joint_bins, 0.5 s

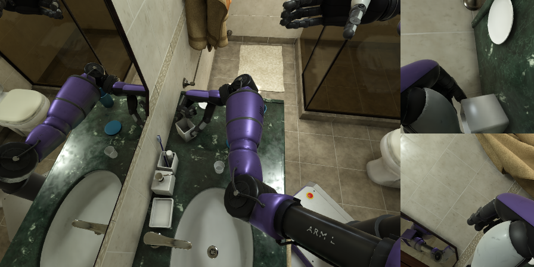R joints 24 26 -24 121 70 -41 68, 669 -5 538, -12 99 0, 99 12 -3, 168, tips 26 -18 216, 37 182 218, 7 183 219, -22 184 213, -49 181 180. L joints 46 15 -60 68 -16 -94 33, 874 403 77, -11 78 -61, -99 -14 -1, 48, tips 26 -30 218, 26 -132 220, 11 -76 130, -17 -70 116, -37 -68 104. Torso joints 701. Camera 347 611 950, 44 -23 -87, -57 -82 -7

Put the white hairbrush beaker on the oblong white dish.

128 128 128 129 127 128 128 255 128 128 128 128 128 128 128 128 128 128 128 128 128 128 128 123 148 125 179 132 108 116 45 130 105 123 130 150 123 129 129 119 128 127 121 129 126 122 128
